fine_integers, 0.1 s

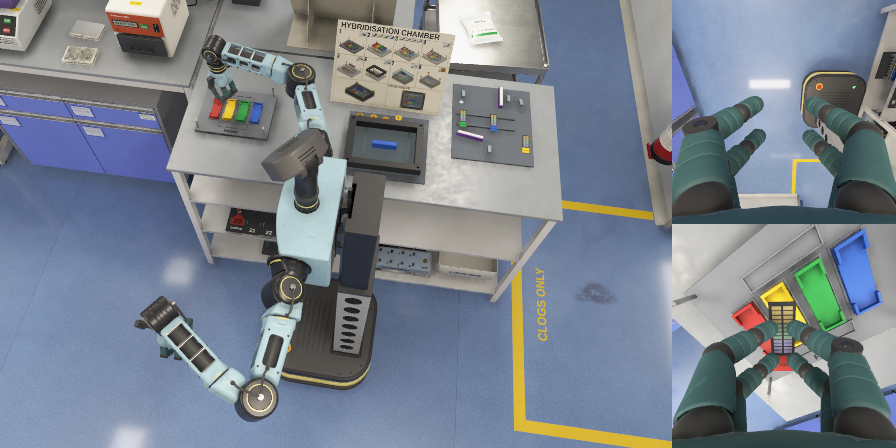R 461 -554 102, -1 0 -100, -87 50 1, 7, tips 19 -13 131, 19 10 132, -19 11 131, -19 -13 131. L 338 369 161, 0 0 -100, 0 -100 0, 38, tips 19 27 131, 19 -27 131, -19 -27 131, -19 27 131. Base. Camera -109 757 1660, 5 -48 -88, -99 -15 3
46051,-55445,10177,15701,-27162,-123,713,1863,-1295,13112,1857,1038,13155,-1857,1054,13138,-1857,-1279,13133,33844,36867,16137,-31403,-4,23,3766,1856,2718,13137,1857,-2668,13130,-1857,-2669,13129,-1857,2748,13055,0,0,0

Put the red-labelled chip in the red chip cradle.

48627,-55317,9075,20183,-24028,12,0,1861,-722,12929,1857,126,12801,-1857,242,12793,-1857,-385,12775,33857,36868,16142,-31411,-5,17,3700,1856,2715,13140,1857,-2726,13097,-1857,-2726,13097,-1857,2769,13056,-10,-2,0
